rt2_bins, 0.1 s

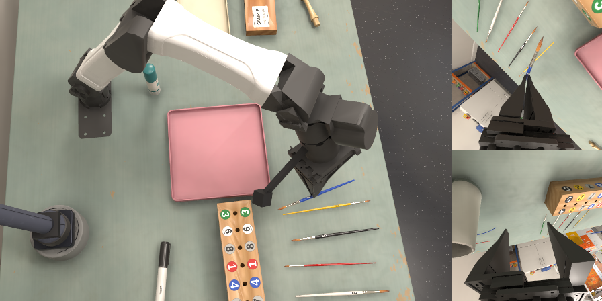R 343 -336 112, 36 27 -89, -27 95 18, 75. L 476 15 115, 35 -27 -90, -43 80 -41, 4. Camera 297 -194 937, 4 34 -94, 100 -9 0

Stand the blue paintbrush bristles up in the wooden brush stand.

0 128 128 128 128 128 128 0 117 116 136 112 142 130 255
